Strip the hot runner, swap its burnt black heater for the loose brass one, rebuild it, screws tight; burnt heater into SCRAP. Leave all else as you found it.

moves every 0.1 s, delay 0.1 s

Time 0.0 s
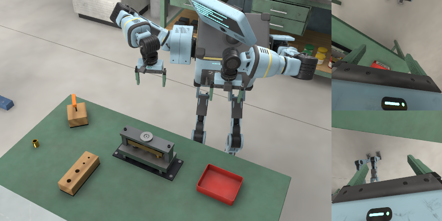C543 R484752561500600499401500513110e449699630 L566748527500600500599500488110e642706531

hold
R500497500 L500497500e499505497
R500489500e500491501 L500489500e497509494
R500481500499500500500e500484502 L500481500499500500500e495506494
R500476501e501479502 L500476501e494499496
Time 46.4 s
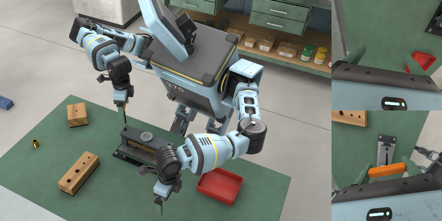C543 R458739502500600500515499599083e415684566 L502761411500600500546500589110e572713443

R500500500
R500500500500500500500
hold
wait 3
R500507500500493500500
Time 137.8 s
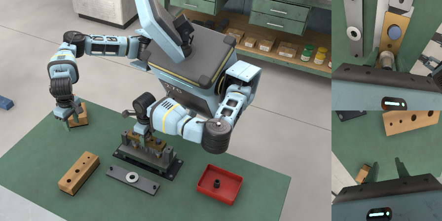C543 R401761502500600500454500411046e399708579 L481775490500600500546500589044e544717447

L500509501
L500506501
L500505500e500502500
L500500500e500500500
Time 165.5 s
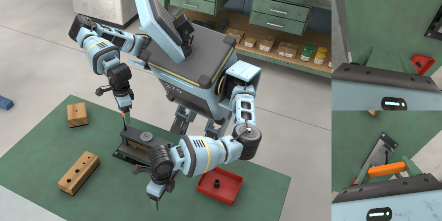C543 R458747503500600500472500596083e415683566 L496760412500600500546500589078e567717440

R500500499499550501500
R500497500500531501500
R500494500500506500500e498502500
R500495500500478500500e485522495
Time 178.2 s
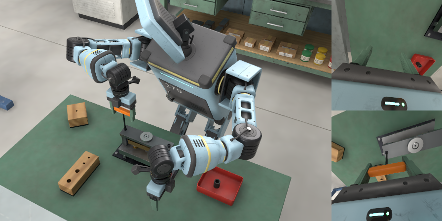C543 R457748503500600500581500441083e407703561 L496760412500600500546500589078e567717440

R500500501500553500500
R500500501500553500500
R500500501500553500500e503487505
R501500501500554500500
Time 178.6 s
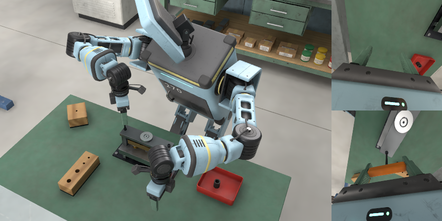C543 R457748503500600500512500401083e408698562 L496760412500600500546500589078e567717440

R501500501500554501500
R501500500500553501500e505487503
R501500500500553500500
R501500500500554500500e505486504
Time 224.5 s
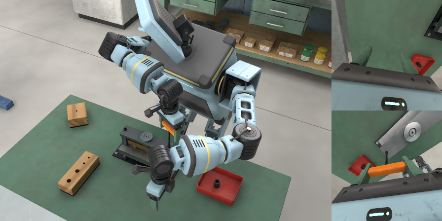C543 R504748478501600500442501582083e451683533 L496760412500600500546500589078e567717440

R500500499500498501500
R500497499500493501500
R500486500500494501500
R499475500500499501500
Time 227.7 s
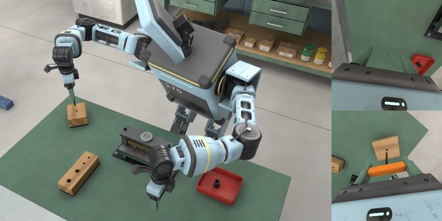C543 R391761556500600500475500597083e401719631 L496760412500600500546500589078e567717440

hold
hold
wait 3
R500508500
R500516500
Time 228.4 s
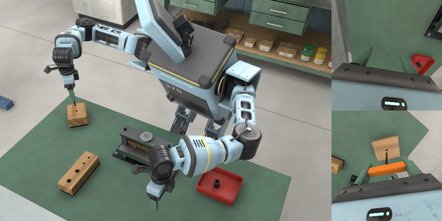C543 R391762555500600500475500597083e401719631 L496760412500600500546500589078e567717440

R500518500
R500516500
R500514501
R500514500
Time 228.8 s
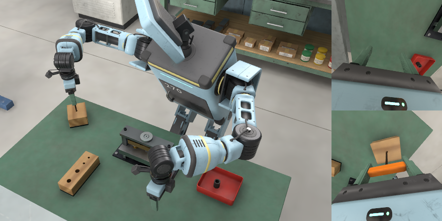C543 R391769555500600500475500597083e401721631 L496760412500600500546500589078e567717440

R500516500
R500517500
R500516500
R500515500
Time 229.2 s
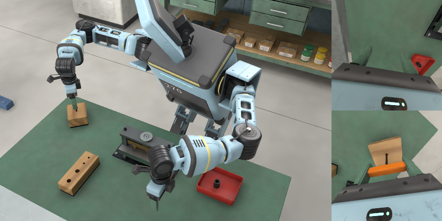C543 R391776555500600500475500597083e401723632 L496760412500600500546500589078e567717440

R500509500
hold
hold
R500499500500500500527
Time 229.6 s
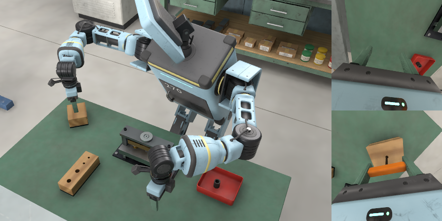C543 R391780555500600500475500597083e401724632 L496760412500600500546500589078e567717440

hold
hold
hold
hold
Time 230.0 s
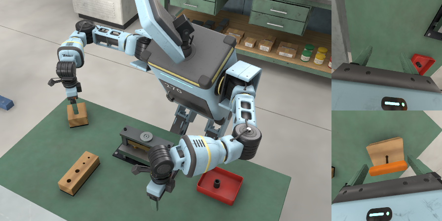C543 R391780555500600500475500597110e401724632 L496760412500600500546500589078e567717440

hold
R500498500
R500488500e501495500
R500476500e501493500
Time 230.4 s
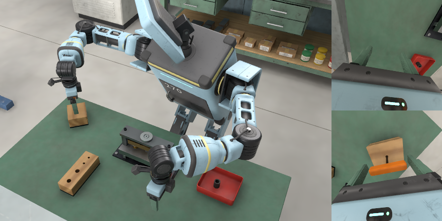C543 R391779556500600500475500597110e401723632 L496760412500600500546500589078e567717440

R500466499e501491499
R500462500
R500465500
R500474500
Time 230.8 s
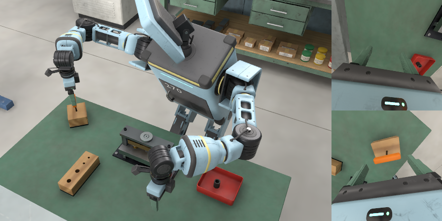C543 R391764555500600500475500597110e401720631 L497760411500600500546500589078e567717440

R500486500
hold
hold
hold
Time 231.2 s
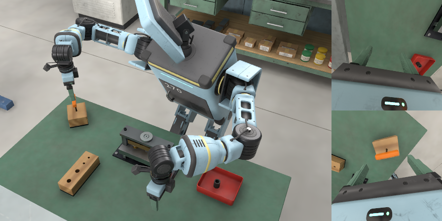C543 R391758555500600500475500597110e401718630 L496760412500600500546500589078e567717440

hold
hold
hold
hold
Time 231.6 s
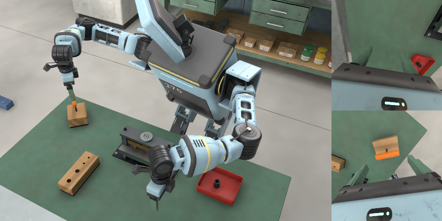C543 R391759555500600500475500597110e401718630 L496760412500600500546500589078e567717440

hold
hold
hold
hold
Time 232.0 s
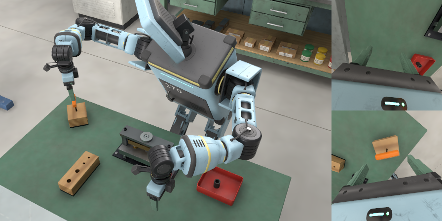C543 R391759555500600500475500597110e401718630 L496760412500600500546500589078e567717440

hold
hold
hold
hold
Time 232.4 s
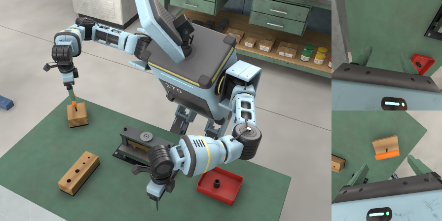C543 R391759555500600500475500597110e401718630 L496760412500600500546500589078e567717440

done
